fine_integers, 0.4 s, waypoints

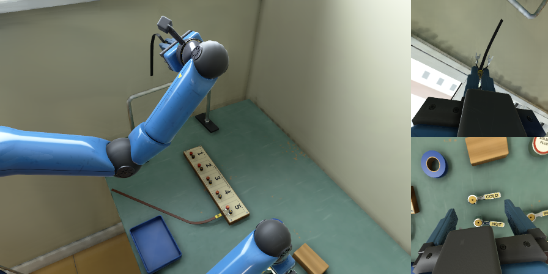R 597 -288 93, 29 -4 -96, -10 -100 1, 94. L 617 212 503, 16 94 -31, -92 3 -39, 9. Camera 210 -399 888, 49 52 -70, 76 -64 5
59666,-28814,9350,30786,-1496,4637,9400,61744,21214,50342,-15380,11910,6629,897

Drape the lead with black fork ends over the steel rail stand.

59736,-28806,9381,30786,-1494,4639,9400,61698,21222,50287,-15381,11909,6628,0
